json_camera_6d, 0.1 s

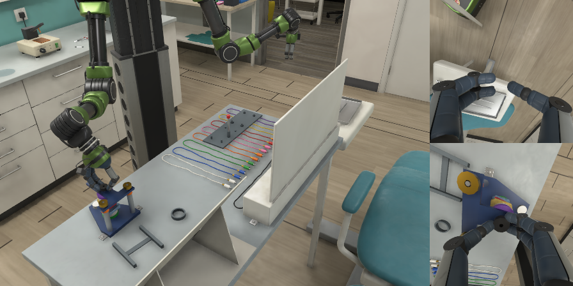R -359 140 1213, 3 83 56, -96 -14 25, 16, tips 0 -19 143, 12 14 145, -12 14 145. L 394 -445 1963, 3 84 55, 34 -53 78, 17, tips 0 18 130, 12 -17 131, -12 -16 130. Base. Camera 909, -3 -83 -55
{"right": {"position": [-0.359, 0.140, 1.213], "rotation": [-0.291, 0.545, -0.786, -0.956, -0.144, 0.254], "gripper": 0.016, "thumb": [0.000, -0.019, 0.143], "index": [0.012, 0.014, 0.145], "middle": [-0.012, 0.014, 0.145]}, "left": {"position": [0.394, -0.445, 1.963], "rotation": [-0.939, -0.163, 0.301, 0.342, -0.525, 0.780], "gripper": 0.017, "thumb": [0.000, 0.018, 0.130], "index": [0.012, -0.017, 0.131], "middle": [-0.012, -0.016, 0.130]}, "base": [0.000, 0.000, 0.000]}

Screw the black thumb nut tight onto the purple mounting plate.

{"right": {"position": [-0.359, 0.138, 1.212], "rotation": [-0.748, 0.387, -0.540, -0.663, -0.399, 0.633], "gripper": 0.001, "thumb": [0.000, 0.005, 0.132], "index": [0.012, -0.006, 0.136], "middle": [-0.012, -0.006, 0.136]}, "left": {"position": [0.394, -0.445, 1.963], "rotation": [-0.939, -0.164, 0.301, 0.342, -0.524, 0.780], "gripper": 0.017, "thumb": [0.000, 0.017, 0.130], "index": [0.012, -0.018, 0.131], "middle": [-0.012, -0.016, 0.130]}, "base": [0.000, 0.000, 0.000]}
